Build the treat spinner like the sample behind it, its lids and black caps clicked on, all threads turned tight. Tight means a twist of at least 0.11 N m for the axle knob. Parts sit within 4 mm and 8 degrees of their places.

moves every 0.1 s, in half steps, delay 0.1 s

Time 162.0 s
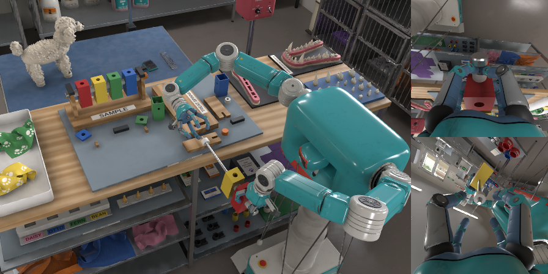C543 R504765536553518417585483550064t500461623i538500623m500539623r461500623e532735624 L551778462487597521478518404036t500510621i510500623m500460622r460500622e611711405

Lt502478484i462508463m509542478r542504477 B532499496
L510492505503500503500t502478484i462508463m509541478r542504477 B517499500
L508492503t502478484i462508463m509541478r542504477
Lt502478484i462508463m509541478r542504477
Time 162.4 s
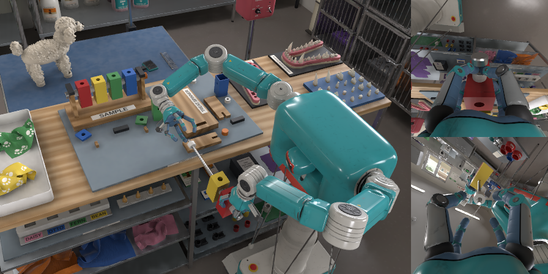C543 R497765534552518416585483549064t500461623i538500623m500539623r461500623e526735621 L543778459487597522477518404036t500510621i510500623m500460622r460500622e603711401

Lt502478484i462508463m509542478r542504477
L497496500t502478484i462508463m509542478r542504477
Lt502478484i462508463m509542478r542504477
Lt502478484i462508463m509542478r542505477
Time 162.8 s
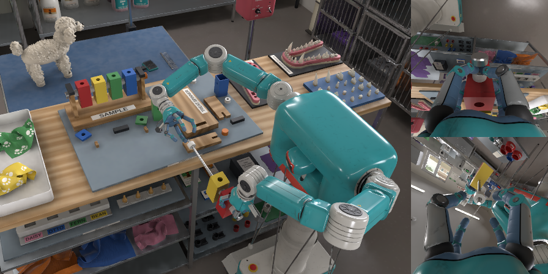C543 R496765533552518417585483549064t500461623i538500623m500539623r461500623e525735621 L543779459487597522477518404036t500510621i510500623m500460622r460500622e603711401

Lt502478484i462508463m509542478r542505477
Lt502478484i462508463m509542478r542505477
Lt502478484i462508463m509542478r542505477
L503496500500500500500t502478484i462508463m509542478r542505477 B500500500
